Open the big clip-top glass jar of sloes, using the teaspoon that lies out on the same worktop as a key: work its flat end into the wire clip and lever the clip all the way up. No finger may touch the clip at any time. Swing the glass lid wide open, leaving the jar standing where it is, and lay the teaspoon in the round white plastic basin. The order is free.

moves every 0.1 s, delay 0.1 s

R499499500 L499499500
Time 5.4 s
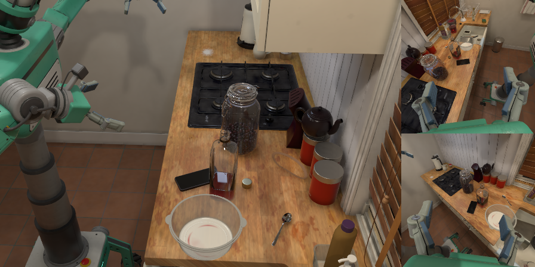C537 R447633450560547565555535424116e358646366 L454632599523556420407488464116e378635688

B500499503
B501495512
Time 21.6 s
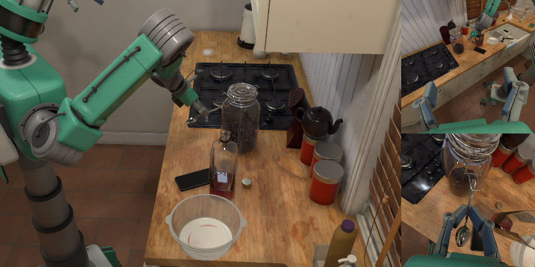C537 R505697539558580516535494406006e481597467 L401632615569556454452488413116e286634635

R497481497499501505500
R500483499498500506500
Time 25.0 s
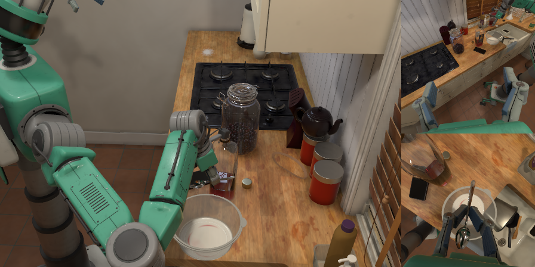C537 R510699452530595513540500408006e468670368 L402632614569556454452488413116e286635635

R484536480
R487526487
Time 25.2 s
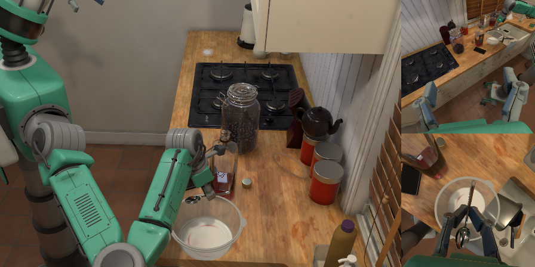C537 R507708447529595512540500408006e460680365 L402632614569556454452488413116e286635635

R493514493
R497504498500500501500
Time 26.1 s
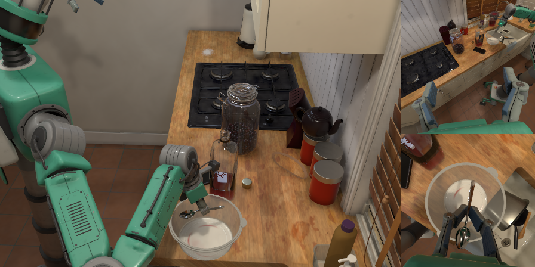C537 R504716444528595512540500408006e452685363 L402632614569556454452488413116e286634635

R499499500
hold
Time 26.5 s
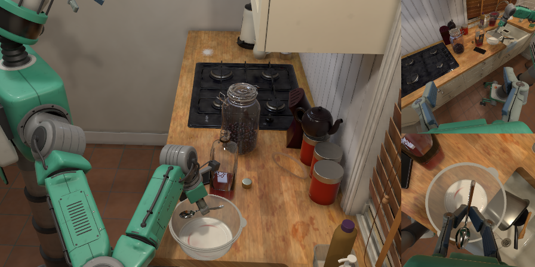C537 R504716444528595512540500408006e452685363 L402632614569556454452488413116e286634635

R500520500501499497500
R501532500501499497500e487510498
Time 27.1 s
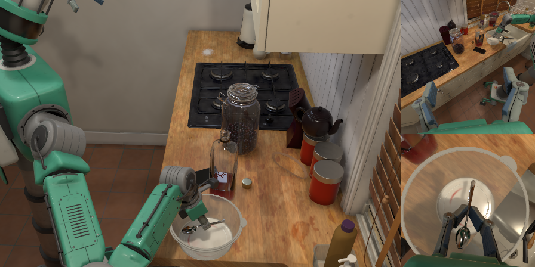C537 R505735445532594514540499408006e447689363 L402632614569556454452488413116e286634635

R500523499e497504500
R499515499e498504501
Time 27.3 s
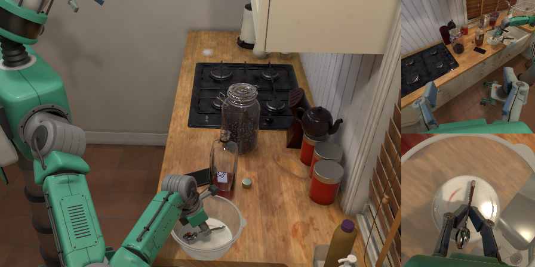C537 R505741445533594514540500408006e447690363 L402632614569556454452488413116e286634635

R499509499500500499517e499502501
R500503500
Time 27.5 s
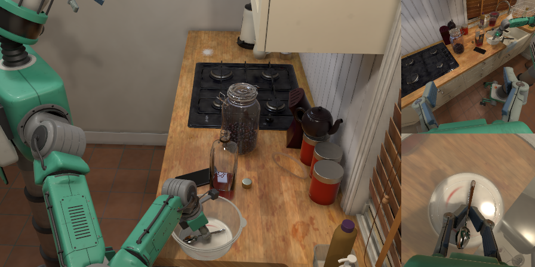C537 R505744445533593514540500408006e446691363 L402632614569556454452488413116e286634635

R499500500500500500500
hold
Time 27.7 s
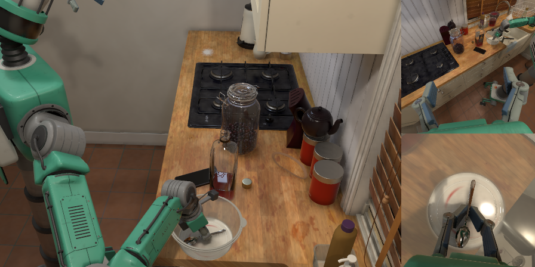C537 R505745445533593514540499408015e446691363 L402632614569556454452488413116e286634635

R499498499
hold
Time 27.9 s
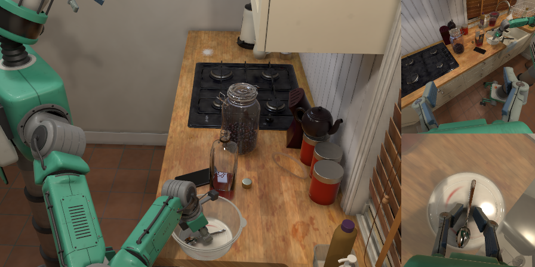C537 R505745445533593514540500408023e446691363 L402632614569556454452488413116e286634635

hold
hold
hold
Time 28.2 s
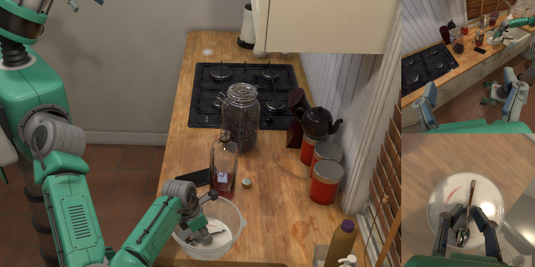C537 R505745445533593514540500408023e446691363 L402632614569556454452488413116e286634635

R499487499
R499473499e503495499
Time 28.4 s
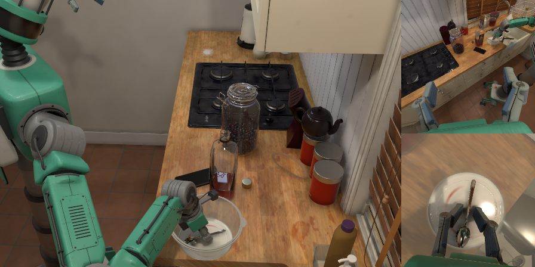C537 R505745445533593514540500408023e446691363 L402632614569556454452488413116e286634635

R499458500e505494499
R500450501e510492501
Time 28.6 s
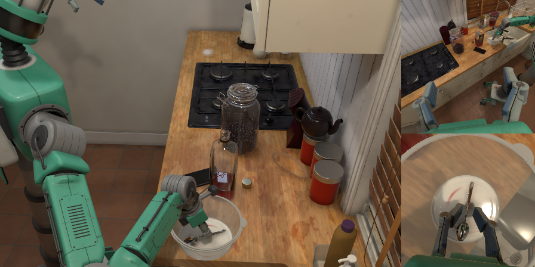C537 R505738444533593514540500408023e446690363 L402632614569556454452488413116e286634635

R501446505500499500500e518487502
R503446511500497500500e528481505
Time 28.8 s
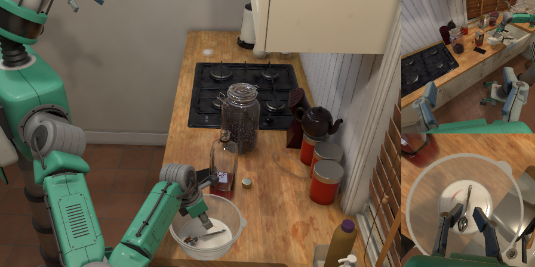C537 R505727445533593514540500408023e448689363 L402632614569556454452488413116e286634635

R505449520500495501500e540470509
R506452527499495502513e549455514
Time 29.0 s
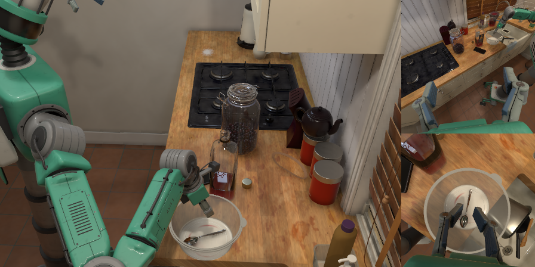C537 R506717448533593515543500410023e452685363 L402632614569556454452488413116e286634635

R507456532498495502500
R506458535499495502527
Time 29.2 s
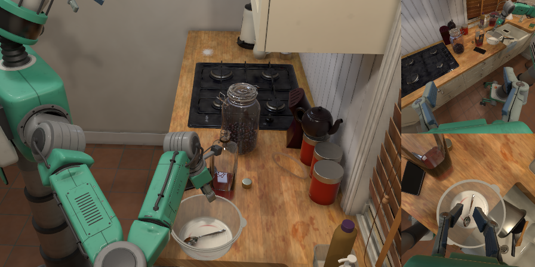C537 R508707454531594516546500411023e462677366 L402632614569556454452488413116e286635635

R505459538500495502500
R505461539500495501518
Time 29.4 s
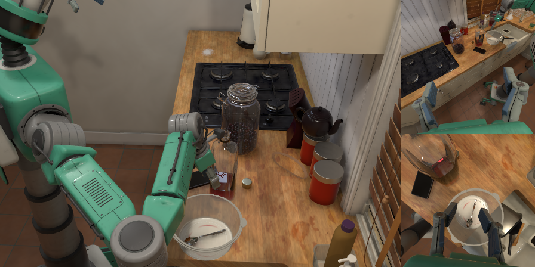C537 R509699461529594516549499413050e472663370 L402632614569556454452488413116e286634635

R505463541501495500500
R505465543501496499517
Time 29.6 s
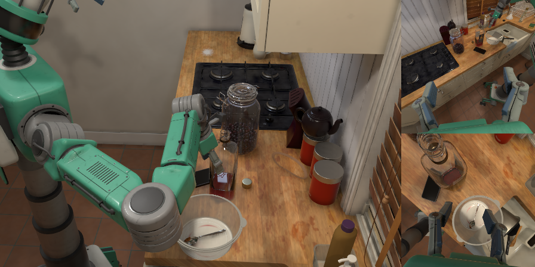C537 R511692469528595516552499415064e479647376 L402632614569556454452488413116e286634635

R505467545502497498500
R505469546503498497519
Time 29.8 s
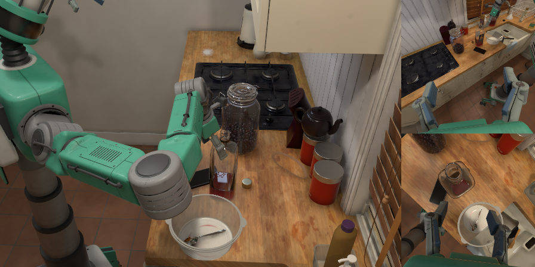C537 R512685478528594517554499416080e483633383 L402632614569556454452488413116e286635635

R506473547504498496500
R508477549505498495520
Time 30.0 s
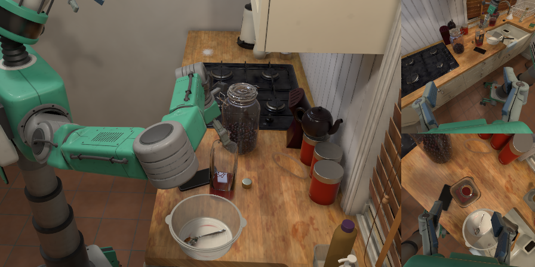C537 R513679488530594519555499416096e485622392 L402632615569556454452488413116e286635635

R509481551506499493500e510476543
R511484551507500492507
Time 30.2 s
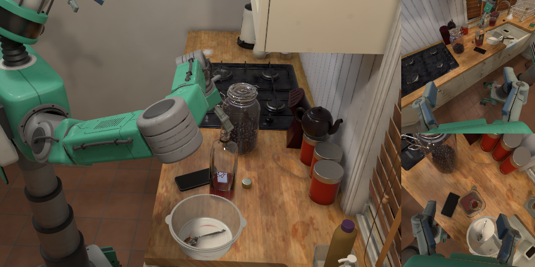C537 R515675499533592522556499417113e487615401 L401632615569556454452488413116e286635635

R513489551507500491500
R516492551507500491500
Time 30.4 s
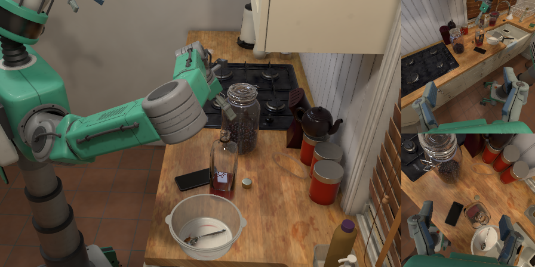C537 R517672509539589525555500417115e489610410 L402632615569556454452488413116e286635635

R517496551507500491500
R519499551507500491500e508497546
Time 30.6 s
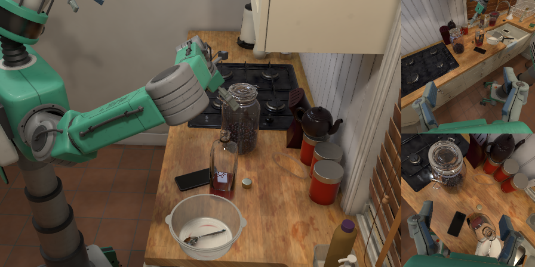C537 R521671520544585529555500417115e490607419 L401632615569556454452488413116e286635635

R520502550507501491500e508503547
R522506549507501491500e507506548
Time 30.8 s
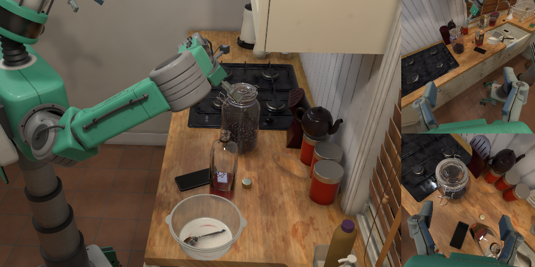C537 R524671531549581532555500416115e491605429 L401632615569556454452488413116e286635635

R522509547506501492500e506509548
R522512543505500493500e506513545
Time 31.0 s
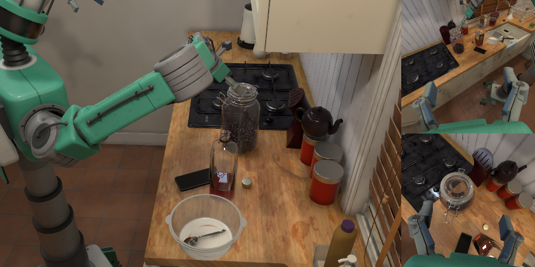C537 R529673542554577534554500416115e492606439 L401632615569556454452488413116e286635635

R519514534504500494500e505515537
R515515523503500495500
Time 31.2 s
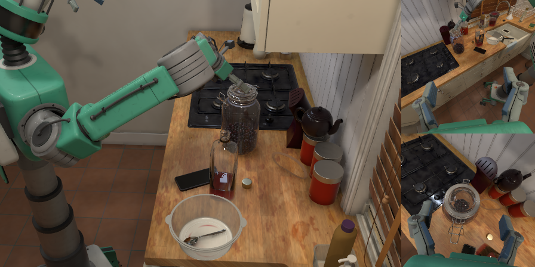C537 R533675551557574536554500416115e493608448 L401632615569556454452488413116e286635635

R510512512
R507508504
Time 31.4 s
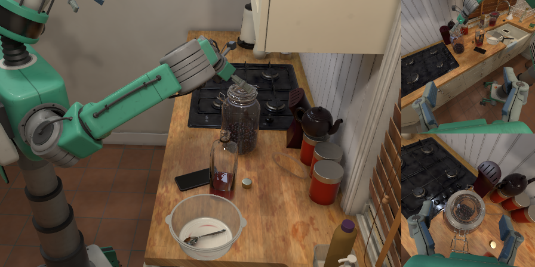C537 R536679555559572537553499415115e494610454 L401632615569556454452488413116e286635635

R503504499501500499500
R501501498
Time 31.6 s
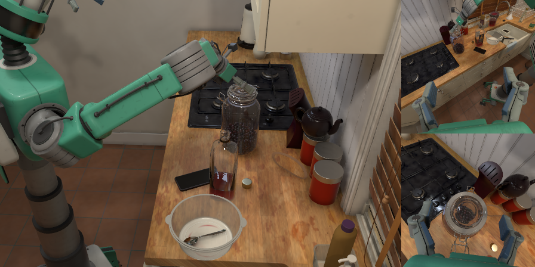C537 R537680556559571537553500415115e494612456 L401632615569556454452488413116e286635635

hold
hold
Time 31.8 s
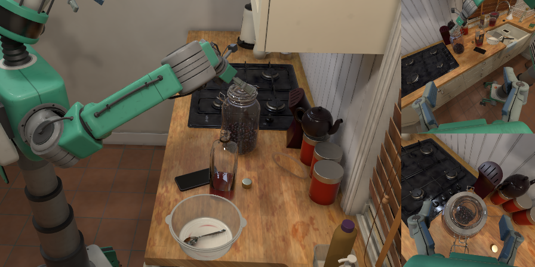C537 R537680556560571537553499415115e494612456 L401632615569556454452488413116e286635635

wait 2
R501499497
hold
R500498497
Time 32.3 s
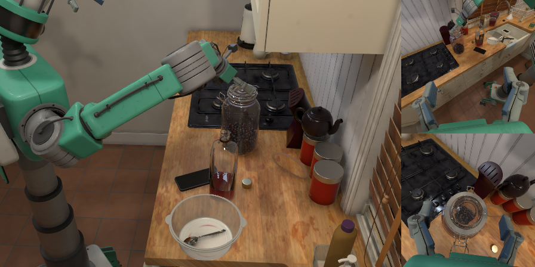C537 R537681556560571537553499415115e494612456 L401632615569556454452488413116e286635635

hold
hold
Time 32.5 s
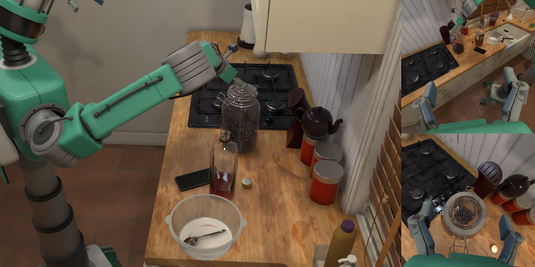C537 R537681556560571537553499415115e494612456 L401632615569556454452488413116e286635635

R502504499
R504510501501500500500
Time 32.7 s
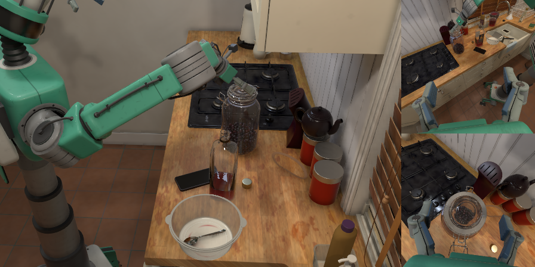C537 R537680556560571537553499415115e494612456 L401632615569556454452488413116e286635635

R505513501
R504512501
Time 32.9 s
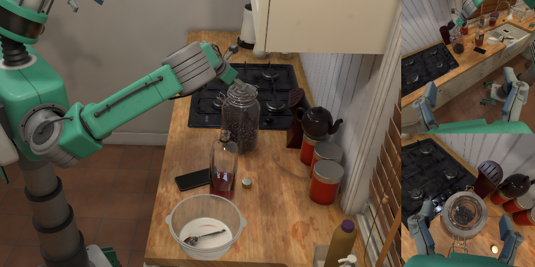C537 R538682556560571538553500415115e495613457 L401632615569556454452488413116e286635635

R502510500
R501507499e504509504
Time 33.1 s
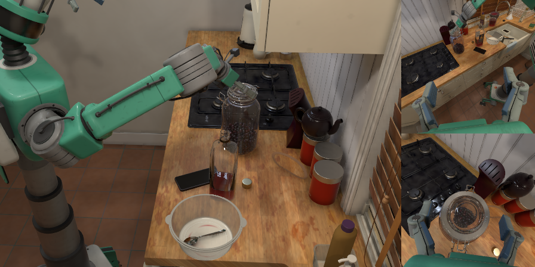C537 R539685557560571538553500415115e495614458 L401632615569556454452488413116e286635635

R500503498
hold
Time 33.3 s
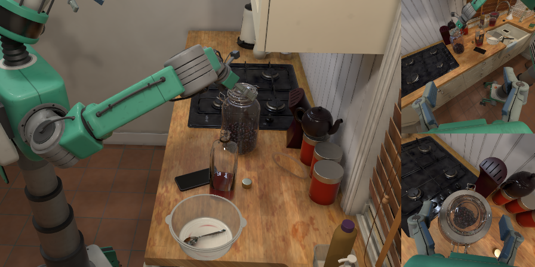C537 R539687557560571538553500415115e496616458 L401632615569556454452488413116e286635635

hold
R500498498500500500480
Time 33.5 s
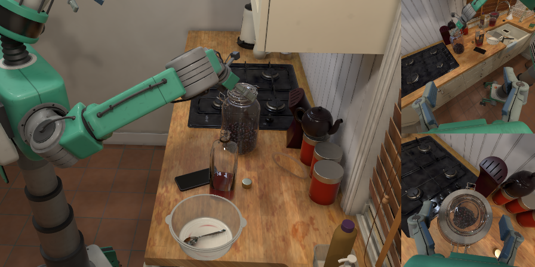C537 R539688557560571538553500415115e496616458 L401632615569556454452488413116e286635635

hold
hold
hold
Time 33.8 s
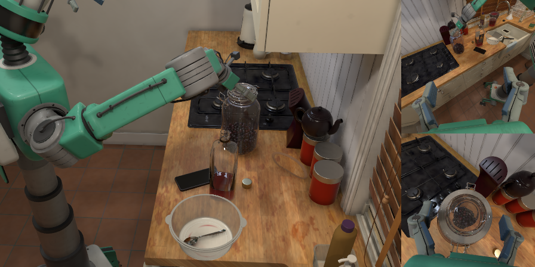C537 R539688557560571538553500415115e496616458 L401632615569556454452488413116e286635635

hold
hold
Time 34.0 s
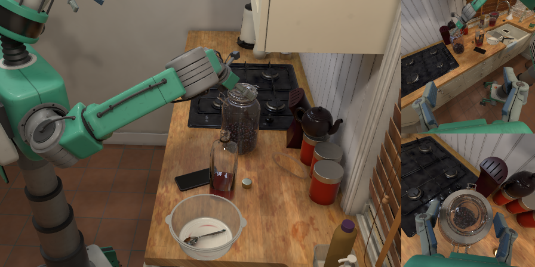C537 R539687557560571538554500416099e496616458 L401632615569556454452488413116e286635635

hold
R502496498500500500496
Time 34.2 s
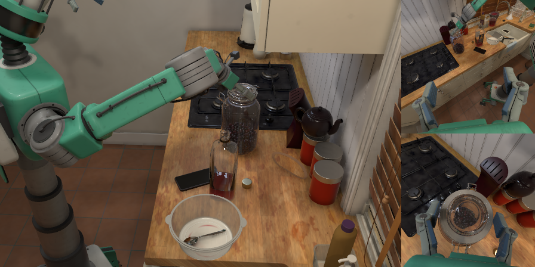C537 R539688557560571538554500416099e496616458 L401632615569556454452488413116e286635635

R503492498
R504486500
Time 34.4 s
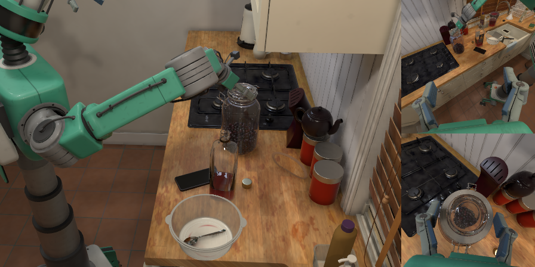C537 R539687557559571538554500416099e496616458 L401632615569556454452488413116e286634635

R506482501
R510480503
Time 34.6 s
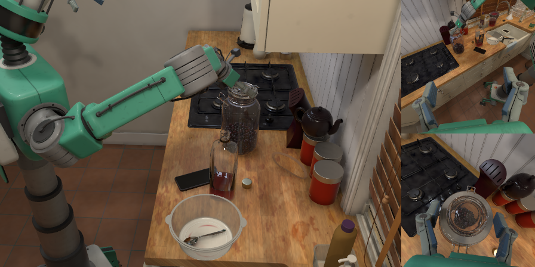C537 R540684558559571538554500416099e496615458 L401632615569556454452488413116e286634635

R513479505
R516479507
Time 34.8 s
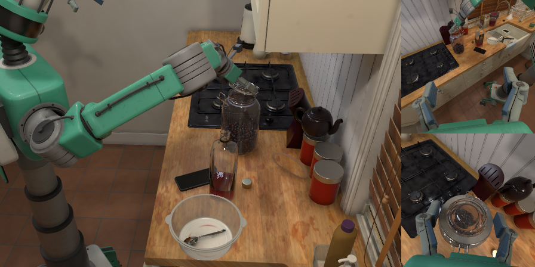C537 R542681559559571538554500416099e495614458 L401632615569556454452488413116e286634635

R518481509e499505512
R520485510
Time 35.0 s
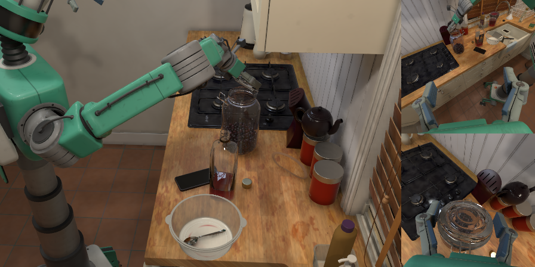C537 R545677561559571538554500416099e495613460 L401632615569556454452488413116e286634635

R522489510
R523493511
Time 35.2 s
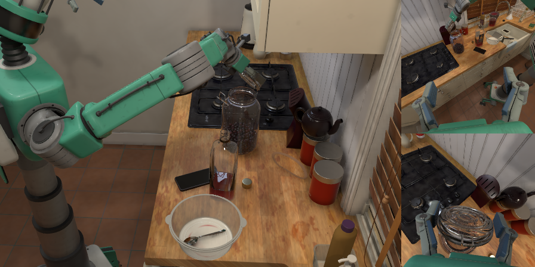C537 R548674563559571538554500416099e495615462 L401632615569556454452488413116e286635635

R523498512
R523502512
